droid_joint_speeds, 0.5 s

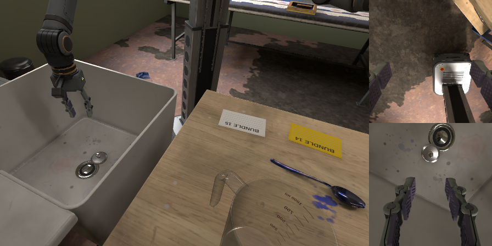R joints -36 74 69 91 -49 -11, 269 -643 263, 4 -1 -100, -26 -96 0, 44. L joints 50 0 53 0 -103 0, 641 216 425, 0 0 -100, 0 -100 0, 106. Torso joints 807. Camera 883 -523 717, -67 29 -68, 36 93 5

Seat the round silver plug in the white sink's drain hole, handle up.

[-0.01, 0.00, 0.00, 0.00, 0.00, 0.00, 0.59, 0.00, 0.00, 0.00, 0.00, 0.00, 0.00, 0.00, -0.086]
